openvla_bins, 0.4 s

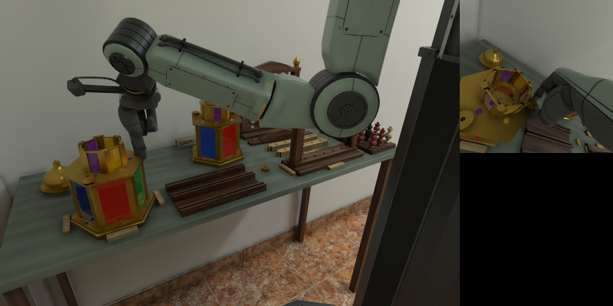R -209 -11 645, 1 89 45, -32 -42 85, 7, tips 15 38 149, 25 74 150, 8 54 83, -13 49 74. Base. Camera 423, -1 -90 -43

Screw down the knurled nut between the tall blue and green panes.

128 128 128 128 128 128 30 128 116 130 126 139 130 128 128 128 128 128 128 128 128 128
